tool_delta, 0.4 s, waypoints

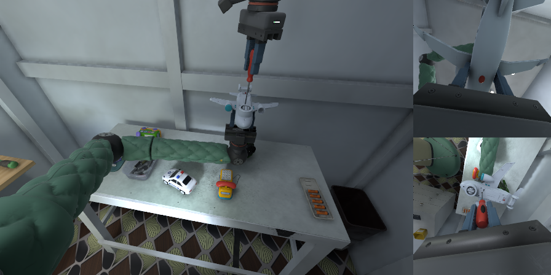R 119 139 463, -1 100 3, -36 -3 93, 22. L 123 287 489, 0 -100 0, -99 0 16, 51. Base. Head 9 39. Camera 685, 0 64 77, 100 0 0

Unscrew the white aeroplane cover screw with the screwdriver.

R500500508501501422479 L500500500500500500490 B500500500
